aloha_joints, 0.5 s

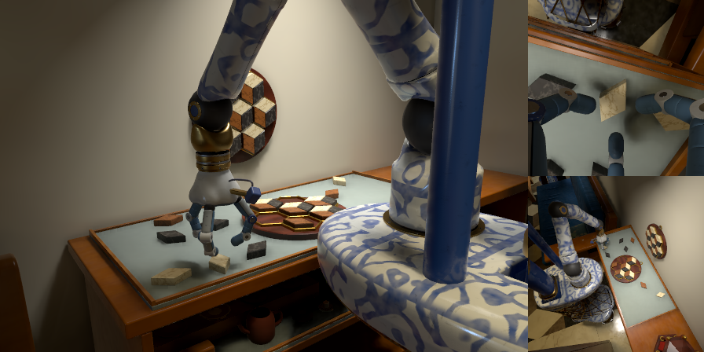R joints -82 32 -40 125 37 36 -61, 310 274 49, -1 0 -100, 25 97 0, 47, tips 0 -32 133, 28 16 133, -27 16 133. Torso joints 537. Base. Camera -343 622 374, 79 -55 -25, -58 -82 -3
[-1.428, 0.563, -0.704, 2.175, 0.646, 0.622, -1.063, 0.33, 0.000, -0.032, 0.133, 0.028, 0.016, 0.133, -0.027, 0.016, 0.133, 0.537, 0.000, 0.000, 0.000]

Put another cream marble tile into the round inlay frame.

[-1.361, 0.612, -0.631, 2.183, 0.698, 0.551, -1.132, 0.33, 0.000, -0.032, 0.133, 0.027, 0.015, 0.133, -0.027, 0.016, 0.133, 0.537, 0.000, 0.000, 0.000]
